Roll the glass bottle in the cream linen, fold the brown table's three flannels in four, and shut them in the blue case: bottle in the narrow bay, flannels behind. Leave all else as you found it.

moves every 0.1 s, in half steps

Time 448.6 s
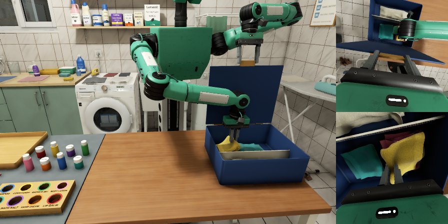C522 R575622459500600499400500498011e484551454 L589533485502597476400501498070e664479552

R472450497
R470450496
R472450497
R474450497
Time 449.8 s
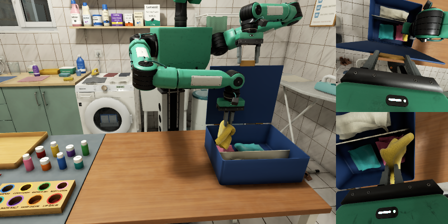C522 R565601458500600500400500498011e473539448 L589533485502597476400501498070e664479552

hold
hold
hold
hold
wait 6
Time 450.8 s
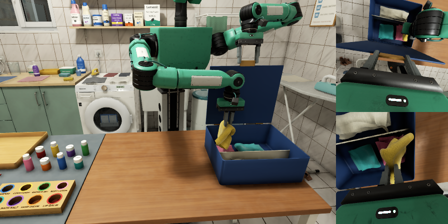C522 R565601458500600500400500498011e473539448 L589533485502597476400501498070e664479552

R498506501
R498518501
R498526501
R499528502
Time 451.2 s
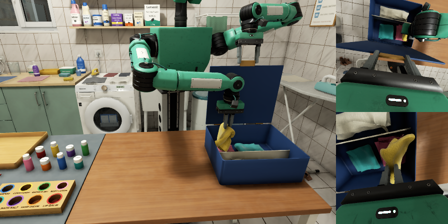C522 R565605458500600500400500498011e474541448 L589533485502597476400501498070e664479552

R499530504
R499530504
R503528503499500502500
R508526502500500506500
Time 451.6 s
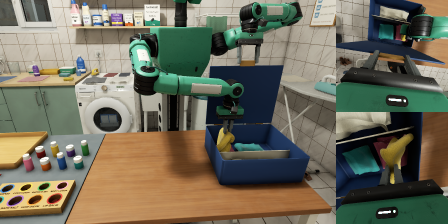C522 R566612458499600500400499498011e475544449 L589533485502597476400501498070e664479552

R514524504500500508500
R518524503498500508500
R518522501498498508500
R516522502500500508500
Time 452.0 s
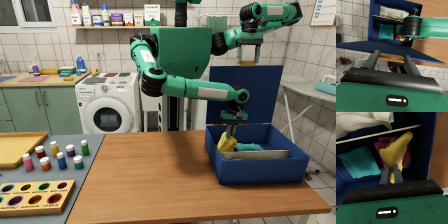C522 R570617458493600500400493497011e483547452 L589533485502597476400501498070e664479552

R518522503500500508500
R518522503499500510500
R518522503499500510500
R518520503497500510500
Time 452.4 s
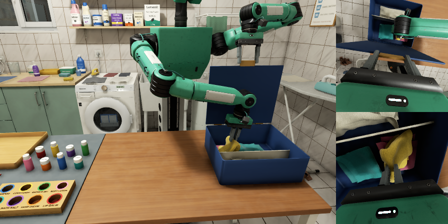C522 R574622458487599500401487498011e492549455 L589533485502597476400501498070e664479552

R518520503497500510500
R518520503499500510504
R518518503499500510500
R520518503499498510500
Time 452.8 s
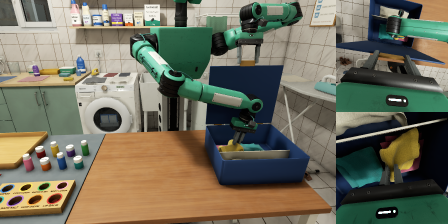C522 R579628458478598499402478498011e501550460 L589533485502597476400501498070e664479552

R520520503499498512500
R518518503499500512500
R514512504498500508500
R510508503499500504500
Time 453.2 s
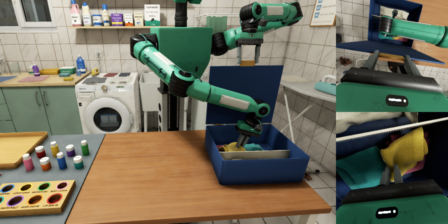C522 R584632459470595499405470497011e511552467 L589533485502597476400501498070e664479552

R504504501499500502500
hold
hold
R498496501500500500534
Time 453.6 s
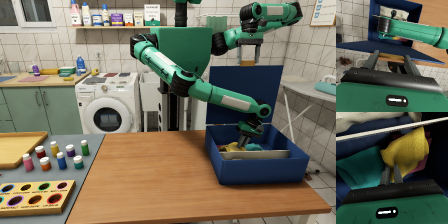C522 R585633459470595498405470498011e513553468 L589533485502597476400501498070e664479552

hold
R499496502
hold
hold
hold
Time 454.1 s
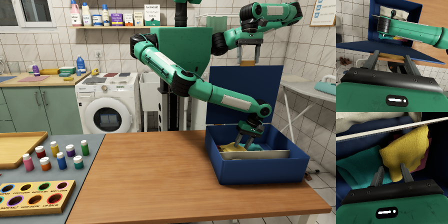C522 R585632459469595499405469498045e513552468 L589533485502597476400501498070e664479552

R502488501
R504478499
R504468499501500496500
R502464499500500492500
